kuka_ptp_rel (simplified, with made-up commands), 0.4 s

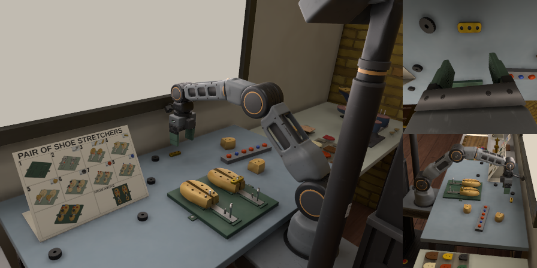R joints -9 40 65 0 75 -3, 615 91 88, -1 0 -100, 21 -98 0, 72. Torso joints 327. Base. Camera -316 730 600, 72 -57 -40, -60 -80 5

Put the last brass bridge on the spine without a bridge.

PTP_REL {A1 0.14, A2 8.45, A3 -8.13, A4 -0.37, A5 -0.22, A6 7.22}
